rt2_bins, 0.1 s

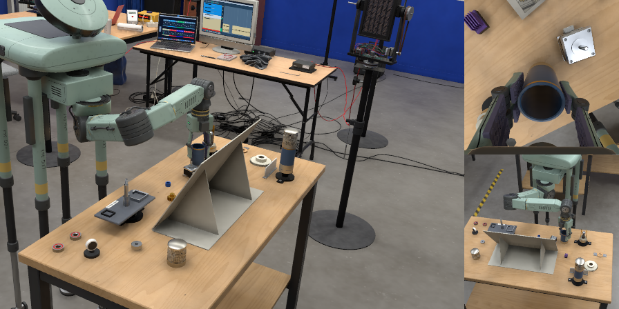R 509 254 926, 0 0 -100, -40 -92 0, 50. Base. Camera 1653 -1153 1752, -52 74 -41, 79 60 8

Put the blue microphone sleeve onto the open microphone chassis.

0 127 131 141 128 128 144 168 128 128 128
